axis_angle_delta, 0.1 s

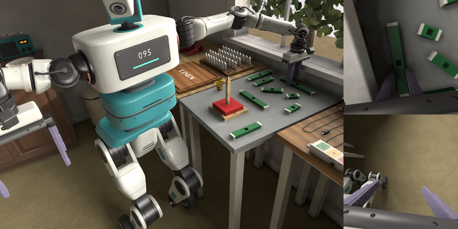R 288 -418 252, 0 0 -100, 0 -100 0, 128. L 255 761 15, 0 0 -100, -26 -97 0, 29. Base. Camera 828 -375 653, -70 46 -55, 61 79 -11

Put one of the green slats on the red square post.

left position: 0.0 0.0 0.0; rotation: -0.14 0.20 -0.97 0.1; gripper: 0.0
base: 0.0 0.0 0.0
